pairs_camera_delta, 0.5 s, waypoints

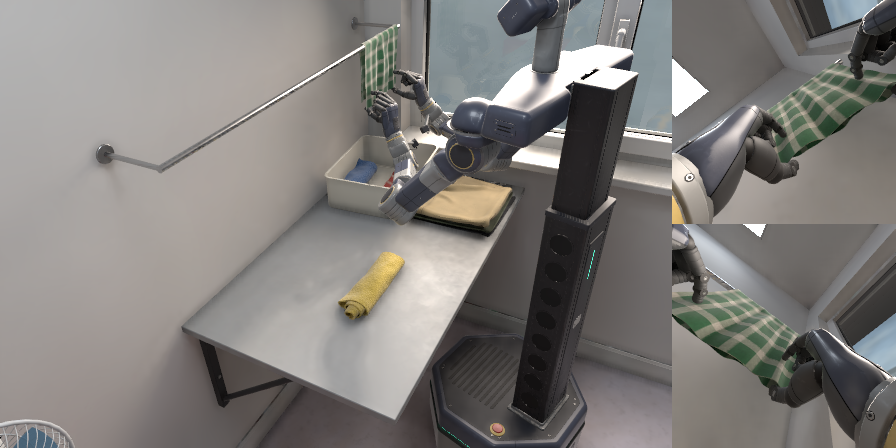R 208 -513 1909, -90 -40 14, 16 -62 -76, 29, tips 15 16 124, 15 77 125, 6 43 74, -10 40 66, -22 39 60. L 117 -408 1784, -75 -56 36, -29 76 58, 26, tips 16 -18 124, 15 -74 125, 6 -43 74, -10 -40 66, -21 -39 59. Base. Camera 1808, -7 -83 -56

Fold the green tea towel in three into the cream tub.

R: position x=+0 y=-1 z=+0 grip=-18 thumb thumb_x=+0 thumb_y=+14 thumb_z=-2 index index_x=+1 index_y=-14 index_z=-2 middle middle_x=+0 middle_y=+0 middle_z=-3 ring ring_x=+0 ring_y=+0 ring_z=-3 little little_x=+1 little_y=+0 little_z=-2 | L: position x=+1 y=-1 z=+0 grip=-12 thumb thumb_x=+0 thumb_y=-6 thumb_z=+0 index index_x=+0 index_y=+5 index_z=+0 middle middle_x=+0 middle_y=+0 middle_z=+0 ring ring_x=+0 ring_y=+0 ring_z=+0 little little_x=+0 little_y=+0 little_z=-1 | base forward=+0 left=+0 turn_left=+0.0
